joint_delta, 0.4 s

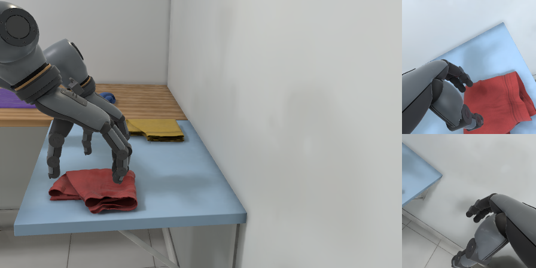R joints 127 109 -123 113 -89 55 -153, 518 -320 202, 0 -1 -100, 100 0 0, 78, tips 17 0 124, 28 94 125, 6 94 125, -17 94 121. L joints 61 30 -56 110 39 -110 93, 546 -5 114, -11 -5 -99, -93 -34 12, 56, tips 17 -10 124, 27 -83 125, 6 -83 125, -16 -83 121. Torso joints 540. Base. Camera 542 -950 478, 23 92 -32, 97 -22 7

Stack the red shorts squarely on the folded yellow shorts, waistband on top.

R501500501499501501499499t500500500i500500500r500500500 L542523464495564451676501t500500500i500500500m500499500r500501500 B500500500
